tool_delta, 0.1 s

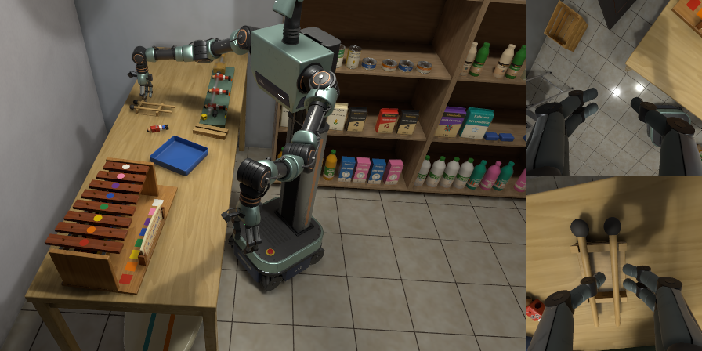R -555 1191 1889, 1 100 0, 14 0 99, 24, tips 0 -21 146, 12 20 147, -12 20 146. L -9 953 752, -10 98 -19, -51 11 85, 46, tips 0 32 145, 12 -31 146, -12 -31 146. Base. Camera 1260, 4 67 74, 100 -5 0

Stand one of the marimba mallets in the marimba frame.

R499499505500500500499t500500499i500500500m500500500 L500500500t500500500i500500500m500500500 B500500500
